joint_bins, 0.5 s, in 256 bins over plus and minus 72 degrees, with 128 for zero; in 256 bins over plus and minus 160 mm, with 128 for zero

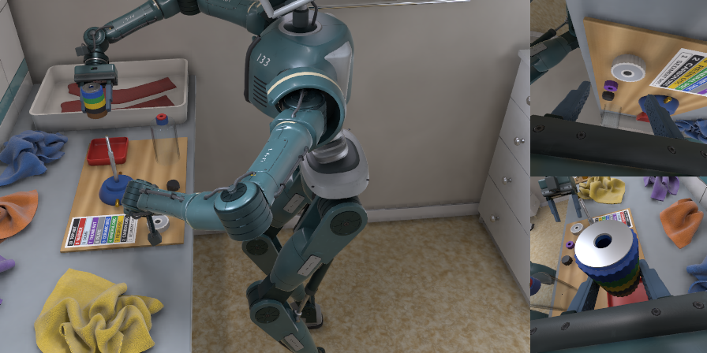R joints 98 40 -115 66 -18 62 -90, 573 -145 181, 0 82 -58, 100 0 0, 55. L joints 86 65 -108 108 122 -49 109, 398 183 74, -6 -65 -76, 100 -7 -1, 80. Torso joints 398. Base. Camera 212 1245 1003, -6 -78 -62, -100 9 -2

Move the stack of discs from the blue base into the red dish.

113 124 127 118 132 125 114 108 107 136 138 114 163 127 88 184 127 128 128 128
